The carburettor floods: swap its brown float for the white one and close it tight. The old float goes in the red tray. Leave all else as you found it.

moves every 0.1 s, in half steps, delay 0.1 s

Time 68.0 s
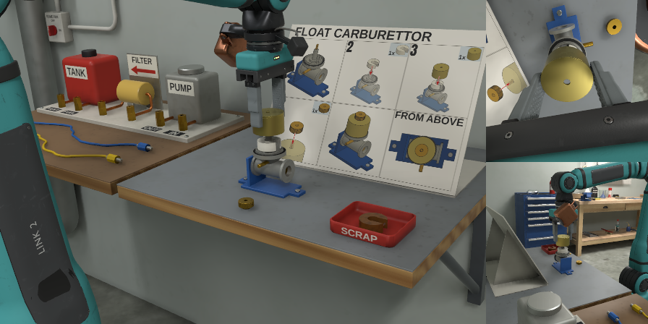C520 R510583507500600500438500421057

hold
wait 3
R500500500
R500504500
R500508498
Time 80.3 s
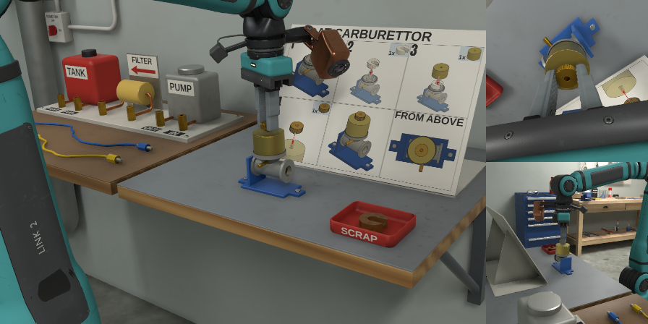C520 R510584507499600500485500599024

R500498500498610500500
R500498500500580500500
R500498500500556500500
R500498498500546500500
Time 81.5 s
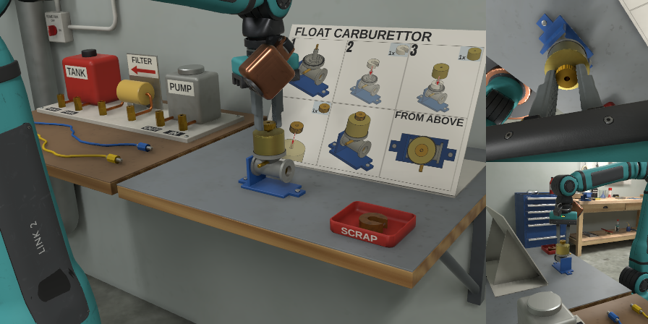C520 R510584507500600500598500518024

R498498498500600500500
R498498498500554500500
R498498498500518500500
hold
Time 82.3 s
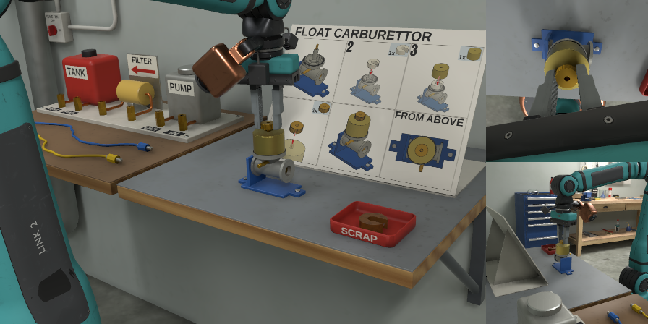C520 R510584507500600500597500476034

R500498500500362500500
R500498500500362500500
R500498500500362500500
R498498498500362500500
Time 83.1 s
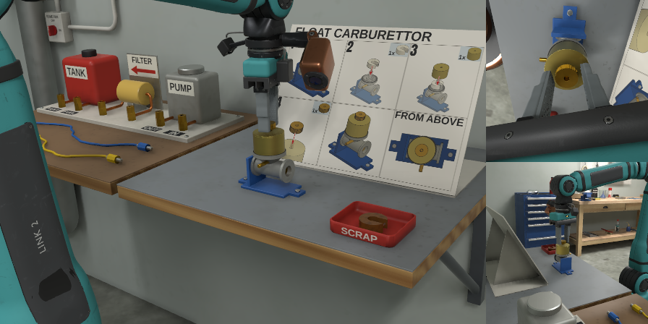C520 R510585507499600499515501599034

R498498498502364500500
R498498500500362500500
R500498500500362500500
R498496498502362500500
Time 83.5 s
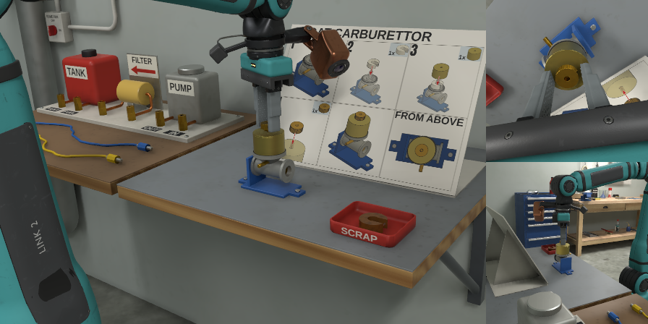C520 R510585507500600499437500578034

R498496498502362500500
R498498498502362500500
R500498498502362500500
R500498498500364500500
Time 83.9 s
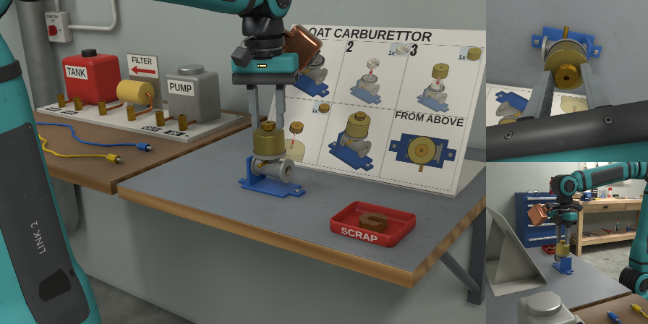C520 R510584507500600499400500505034

R500498498500364502500
R498498500500362502500
R498498500500362502500
R498498498500362500500
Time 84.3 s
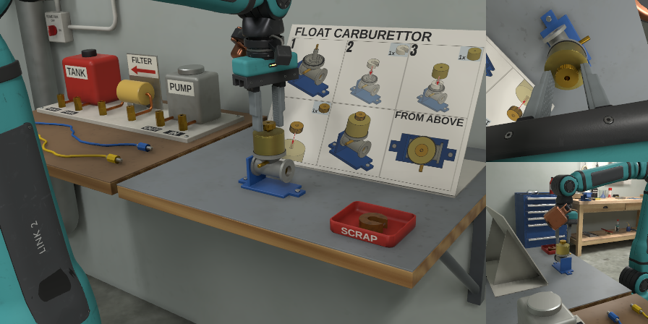C520 R510584507500600499429500430034

R498498498500362500500
R500498498500362500500
R500498500500370502500
R500498500500410502500
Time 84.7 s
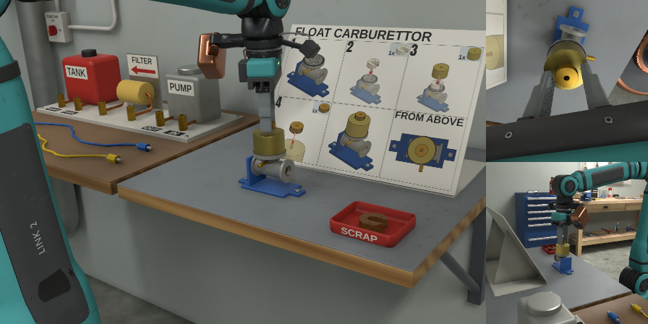C520 R510584507501600500505500400034

R498498498500454502500
R498498498
hold
hold
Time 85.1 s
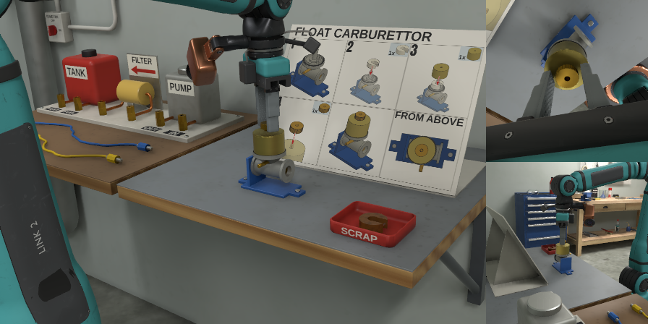C520 R510584507500600500534500406034

R498498500500500500486
hold
hold
hold
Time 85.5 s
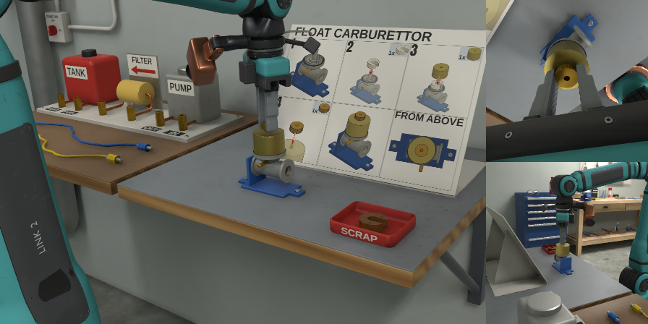C520 R510584507500600500534500406024

R500498500500508498500
R500498500500548498500
R500498500500592500500
R498498498500626500500
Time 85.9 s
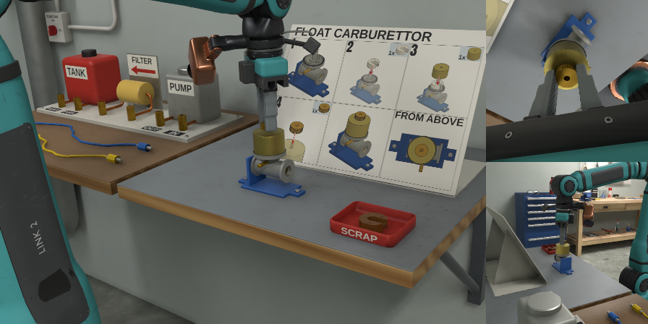C520 R510584507500600500512500401024

R498498498500636500500
R498498498500638498500
R498498498500638498500
R498498498500638498500
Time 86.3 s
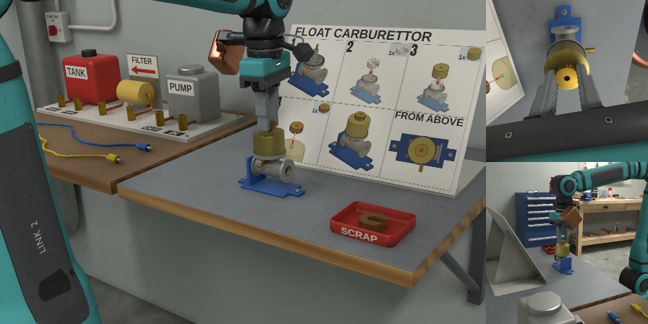C520 R510585507500600500435499424024

R498498498500638498500
R498498498500638500500
R498498498498638500500
R498498498498638500500
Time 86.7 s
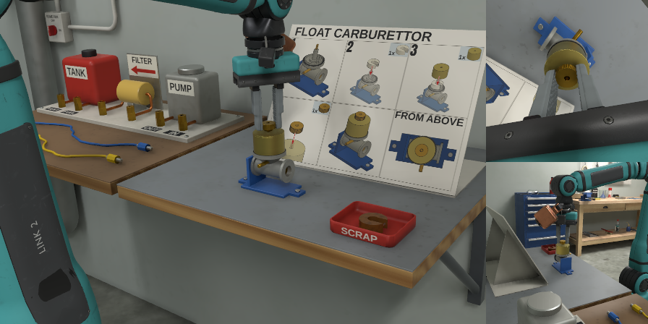C520 R510585507499600500400499498024

R498498498498638500500
R498498498498638498500
R498498498498638498500
R498498498498636500500
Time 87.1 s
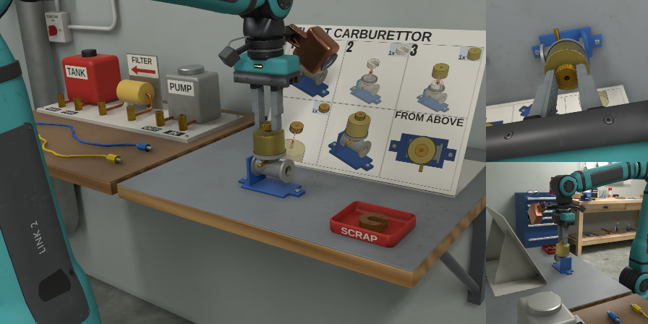C520 R510585507500600500431500573024

R498498498498636500500
R498498500498638500500
R498498500498638500500
R498498500498638500500
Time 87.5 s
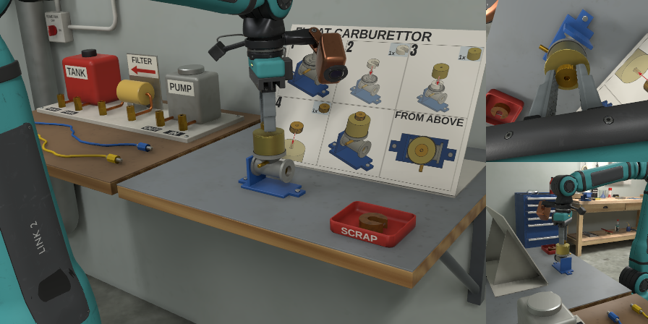C520 R510585507500600500508500600024

R498498500500638500500
R498498500500638500500
R498498500500638500500
R498498500500638502500
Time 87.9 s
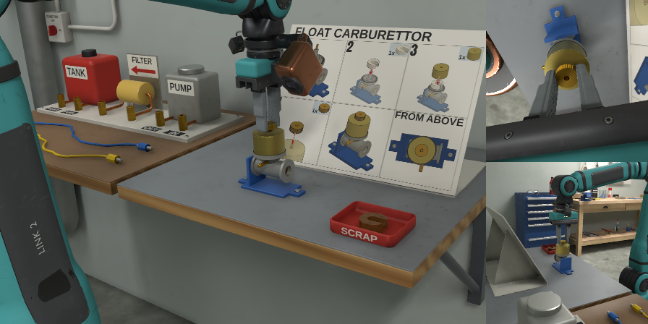C520 R510585507500600500579500561024

R498498500500638502500
R498498500500638502500
R498498500500630500500
R498498500500592500500
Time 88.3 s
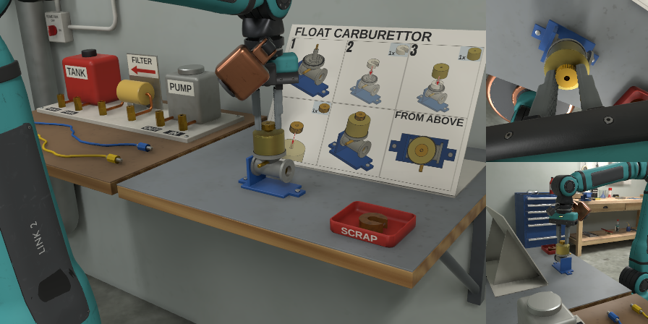C520 R510585507500600500599500483024

hold
hold
hold
hold
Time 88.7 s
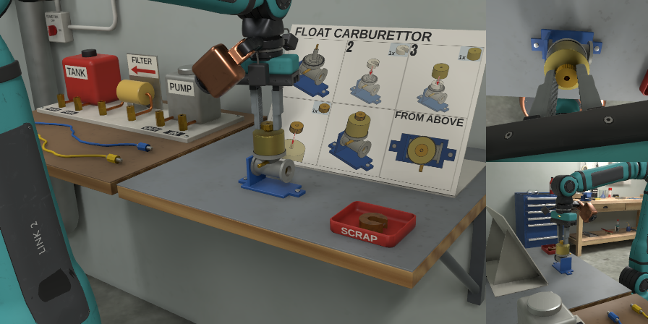C520 R510585507500600500593500463024

R498498500500454500510
R498498500500406500500
R498498500500370502500
R500498498500362502500
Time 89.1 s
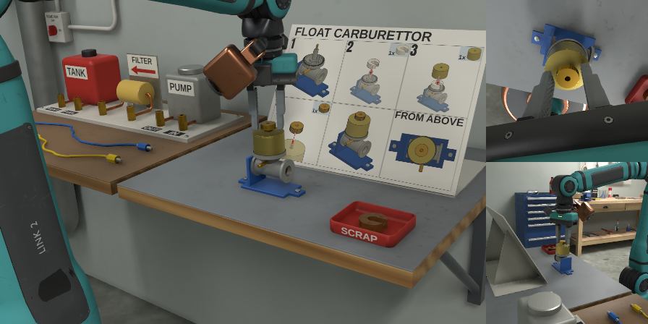C520 R510585507500600500600500505034

R500498498500362500500
R498498498502362500500
R498498498502362500500
R498498498502362500500
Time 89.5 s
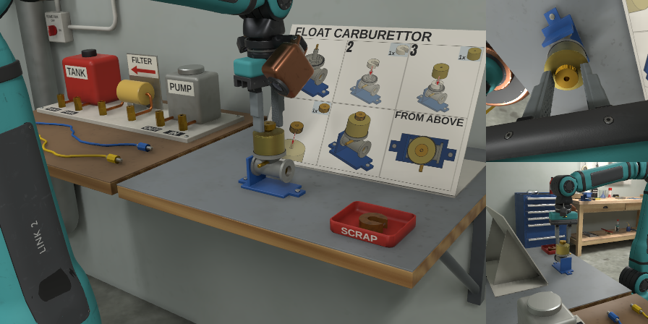C520 R510585507499600500563501578034

R500498498500362498500
R498498498500362498500
R498498498500362498500
R498498500502362500500
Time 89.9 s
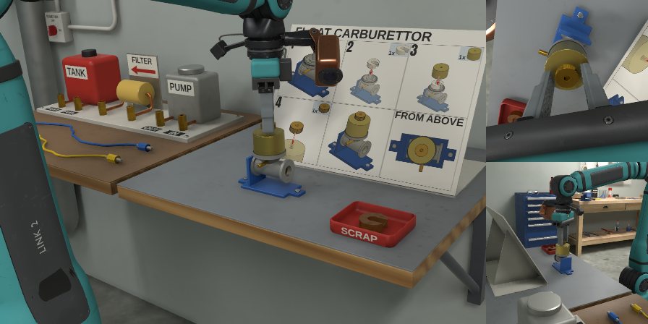C520 R510585507500600499484501599034

R498498500502362500500
R498498498502364500500
R498498498500364500500
R500496498500362500500
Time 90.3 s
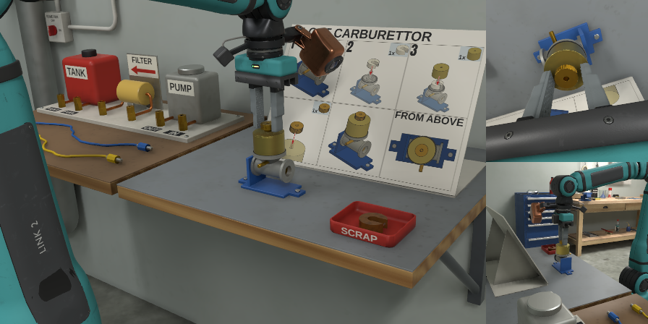C520 R510585507500600499416500555034

R500498500500362500500
R500498498502362502500
R498498498502362502500
R498498498502362502500
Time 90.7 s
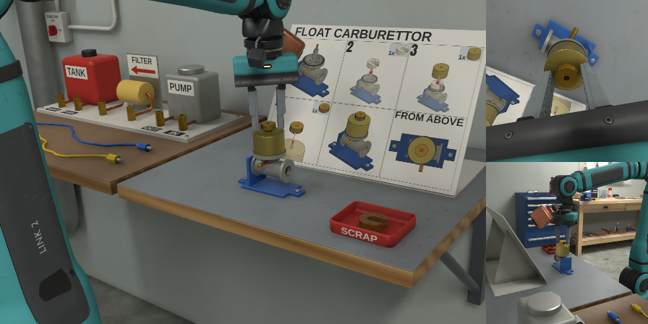C520 R510585507500600499403500474034

R498498498500362500500
R500498498500364500500
R500498498500362500500
R500498500500362502500
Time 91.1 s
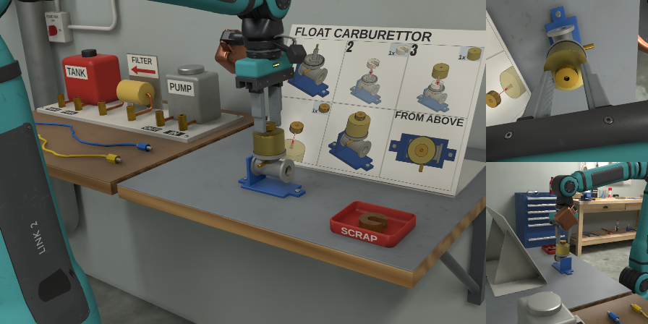C520 R510585507501600500464500407034

R498498500500362502500
R498498500500370502500
R498498498500410500500
R498498498500454500500
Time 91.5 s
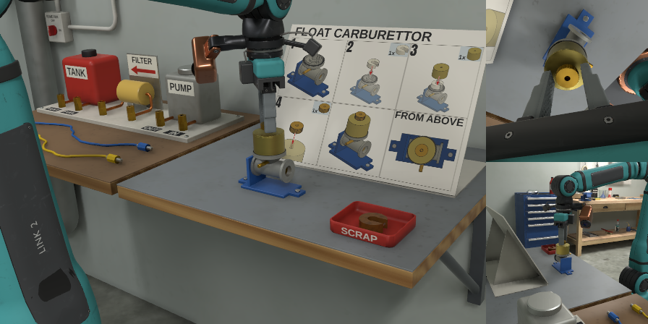C520 R510585507500600500529500404034

hold
hold
hold
R500498498500500500486
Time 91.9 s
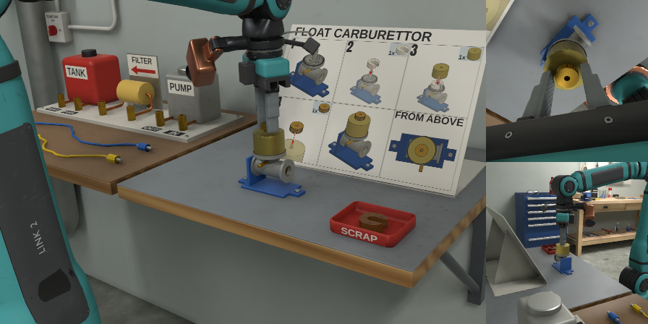C520 R510585507500600500534500406034

hold
hold
hold
R498498500500508500500
R498498500500548500500
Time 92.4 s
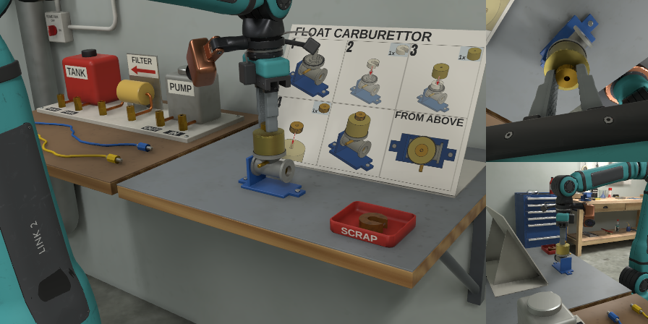C520 R510585507500600500534500406024

R498498500500592500500
R498498500500624500500
R498498498500634500500
R498498498500638498500
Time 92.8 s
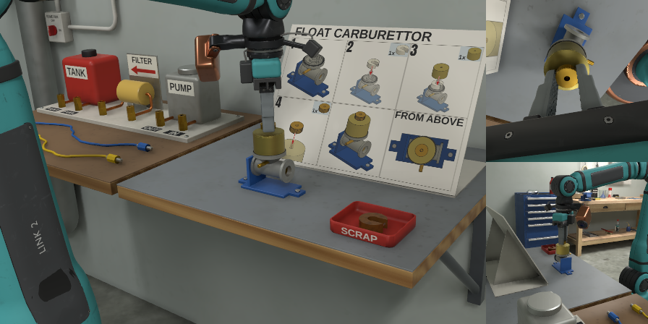C520 R510585507500600499481499402024

R498498498500638498500
R498498498500638498500
R498498498500638500500
R498498498500638500500
